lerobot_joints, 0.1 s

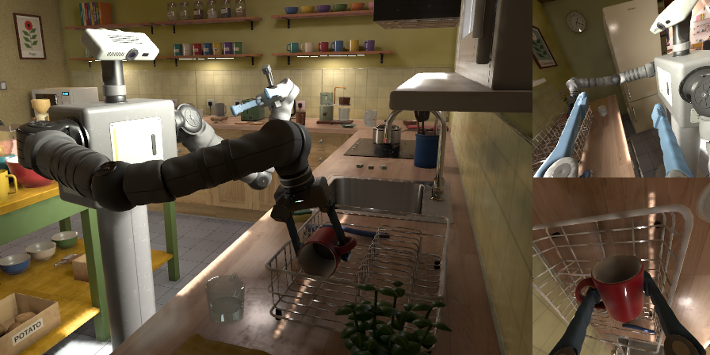R joints 81 13 -59 53 -141 107 76, 732 -72 119, 19 29 -94, -94 -21 -26, 75. L joints 24 42 45 122 -80 121 -79, 278 310 379, 10 -99 -7, -91 -6 -41, 124. Camera 1104 -815 492, -55 80 -25, 83 56 -1
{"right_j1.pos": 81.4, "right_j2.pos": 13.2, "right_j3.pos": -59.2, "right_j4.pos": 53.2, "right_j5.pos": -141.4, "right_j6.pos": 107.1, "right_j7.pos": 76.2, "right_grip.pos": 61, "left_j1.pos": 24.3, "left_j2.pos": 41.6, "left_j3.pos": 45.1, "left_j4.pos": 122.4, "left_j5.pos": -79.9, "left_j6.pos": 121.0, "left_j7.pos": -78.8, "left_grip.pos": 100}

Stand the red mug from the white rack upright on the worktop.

{"right_j1.pos": 85.7, "right_j2.pos": 12.7, "right_j3.pos": -60.0, "right_j4.pos": 51.3, "right_j5.pos": -140.3, "right_j6.pos": 110.3, "right_j7.pos": 74.7, "right_grip.pos": 53, "left_j1.pos": 24.3, "left_j2.pos": 41.6, "left_j3.pos": 45.1, "left_j4.pos": 122.5, "left_j5.pos": -79.9, "left_j6.pos": 121.0, "left_j7.pos": -78.7, "left_grip.pos": 100}
